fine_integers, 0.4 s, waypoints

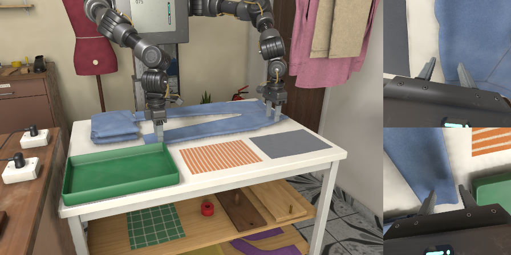R 641 -114 855, 0 -1 -100, 100 -1 0, 55. L 620 387 854, 0 0 -100, -100 1 0, 54. Base. Camera 1595 -286 1313, -87 28 -41, 31 95 -2
64134,-11369,85495,22318,22092,-91,5513,62003,38689,85361,22092,-22307,-7,5416,0,0,0

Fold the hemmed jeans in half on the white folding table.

64215,-11321,83674,22304,22086,-61,5513,62029,38707,83627,22108,-22309,1,5416,1,0,-1
